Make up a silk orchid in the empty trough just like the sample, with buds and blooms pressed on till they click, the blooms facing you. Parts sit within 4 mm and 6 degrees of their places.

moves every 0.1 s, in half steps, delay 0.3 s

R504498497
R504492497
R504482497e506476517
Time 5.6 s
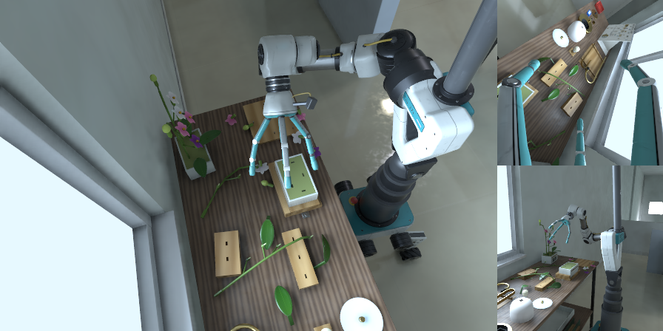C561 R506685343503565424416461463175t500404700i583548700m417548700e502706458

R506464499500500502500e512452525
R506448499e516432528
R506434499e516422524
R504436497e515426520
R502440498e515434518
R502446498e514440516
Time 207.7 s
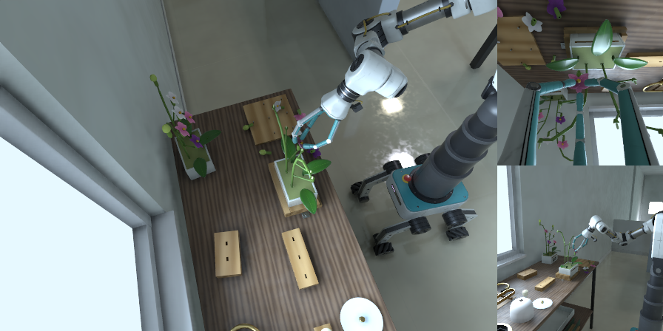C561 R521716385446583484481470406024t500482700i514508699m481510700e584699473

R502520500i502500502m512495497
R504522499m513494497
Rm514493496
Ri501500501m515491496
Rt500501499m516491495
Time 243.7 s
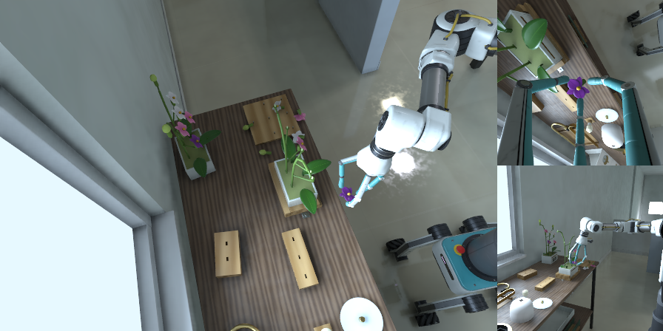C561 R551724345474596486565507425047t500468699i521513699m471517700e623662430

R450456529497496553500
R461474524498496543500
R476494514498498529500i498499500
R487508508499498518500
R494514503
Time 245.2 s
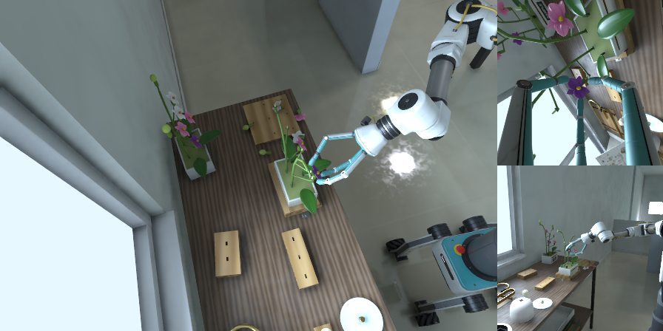C561 R531710355426564479556540427048t500468699i521513699m471517700e637667444

hold
R504500499
R502502502500502500500
hold
R502500500
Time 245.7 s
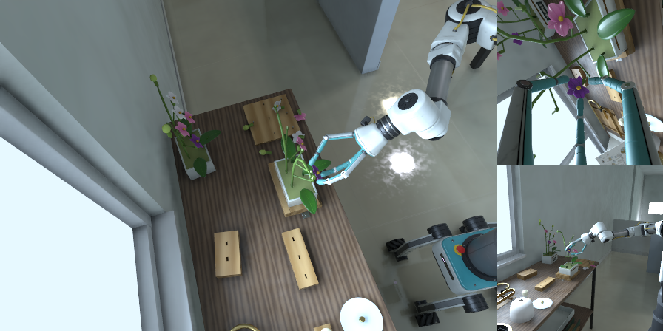C561 R531711355426564479556540427048t500468699i521513699m470517700e637667444

hold
hold
R501498496
R499500496500498498500
R499502494
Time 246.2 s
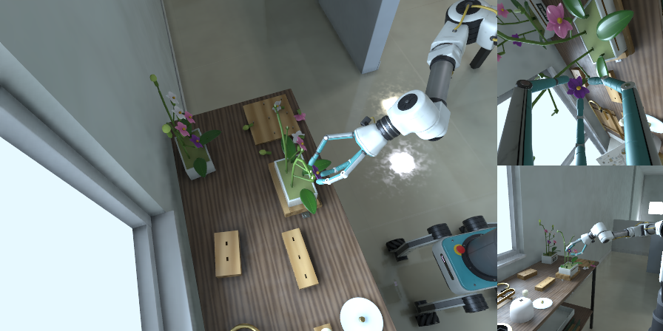C561 R531711356426564480555540427048t500468699i521513699m470517700e637667444

R499502496
R499502496500500500500
R499502496
hold
R499500496
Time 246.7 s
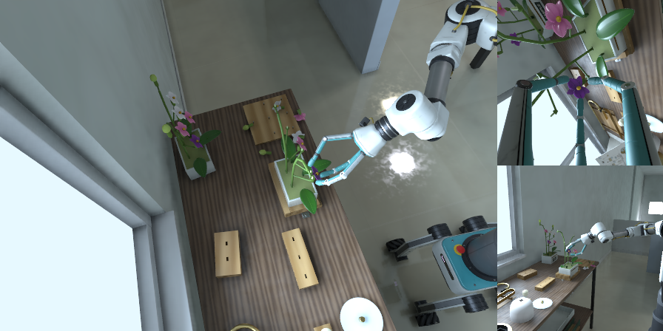C561 R530712355427565479556539427048t500468699i521513699m470517700e637667444

hold
hold
hold
R504500497500500502500
hold
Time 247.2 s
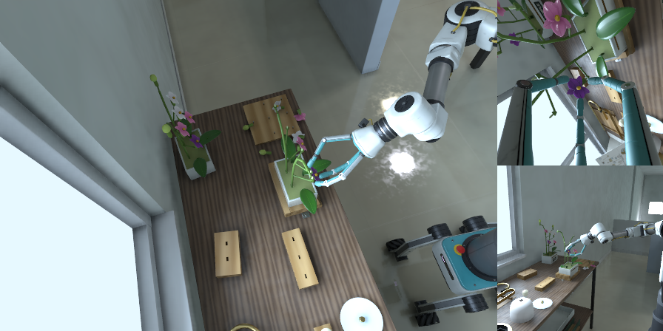C561 R529713355427565479556539427048t500468699i521513699m470517700e636668443

R504502497
hold
hold
hold
R502500498
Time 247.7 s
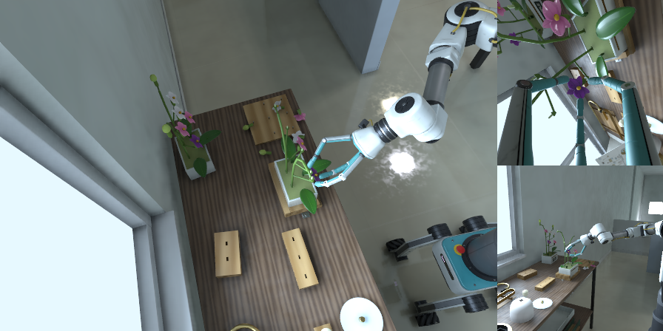C561 R530713355426564479556540427048t500468699i521513699m470517700e636668443

R502504498
hold
R504504497i498500500m502498500
Rt500501500i499500500m501499500
Rt500499500i501500500m499500500
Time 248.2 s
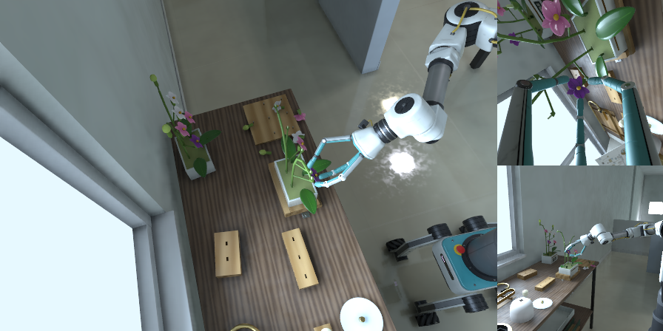C561 R529714355426564479556540427048t500468699i521513699m470517700e636668443

Rt500498500i502500500m499501500
Rt500498500i502501500m498501500
Rt500497500i503502500m498502500
Rt500495500i507504500m496503500
Rt500497500i509505500m498501500
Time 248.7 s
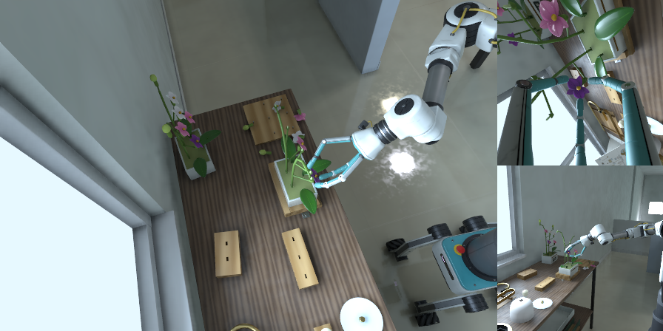C561 R530714354426564479556540427050t500466699i522513699m469518700e636669443

Rm500499500
Rm501499500
R504496499
R510490501
R519484503
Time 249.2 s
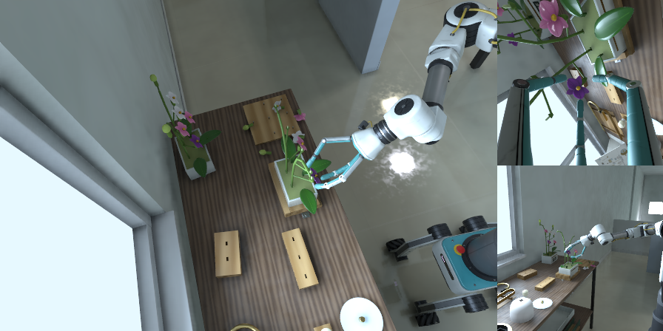C561 R530715354426564479556540427063t500462699i531518700m466520700e636669443

R521480503
R521482503
hold
hold
hold
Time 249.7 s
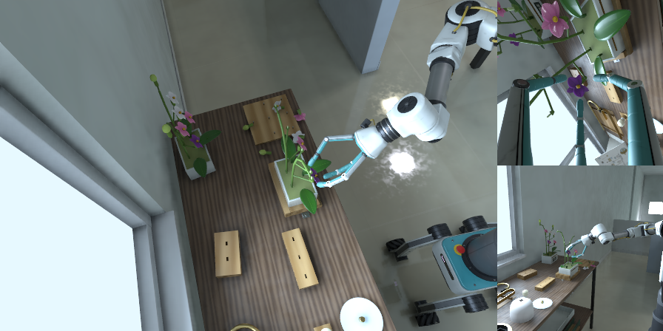C561 R532713355426564479556540427063t500462699i532519699m467519700e637668444

hold
R499488496522480499500t500505500i495497500m505497500
R495480495544462498500t500511500i490494500m510494499
R491474493562446497500t500512500i490494500m511494499
R489474492566440495500t500512500i490494500m511494500
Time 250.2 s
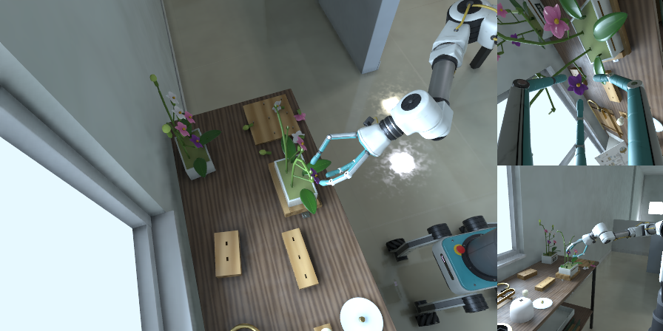C561 R533712355426564479556540427063t500462699i532519699m467519700e638667445

R489474493566436493500t500506500i495497500m505497500
R491474493564436493500t500512497i485491495m514492496
R491478493556442494500t500502500i499499500m501499500e468450474
R491482491548448495500t500504499i495497499m505497499e472460476
R489488493536460495500t500519494i478487491m523487491
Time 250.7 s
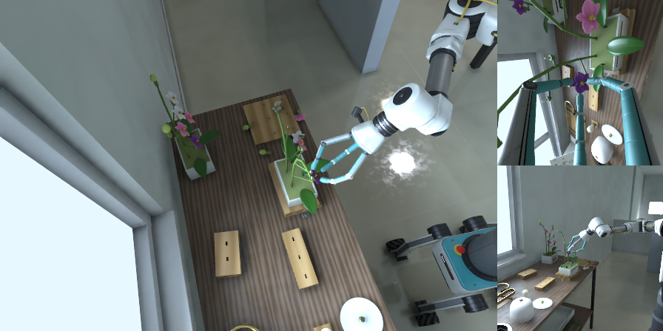C561 R531708355435574481576559471032t500478699i519511700m481511700e632659441

R489494493526470496500t500500501i501500501m500500501
R491498495t500507498i491495497m509495497
R492502497t500490503i510507504m490506504
R495502497502498500500t500494502
R497502496
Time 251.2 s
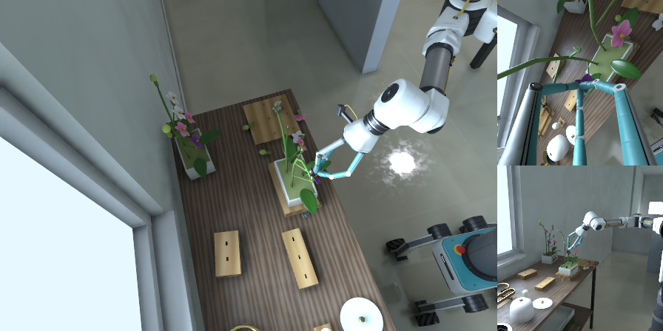C561 R529706354444582486580557518000t500492696i505502695m495502695e626652436

Rt500498501
hold
hold
hold
hold
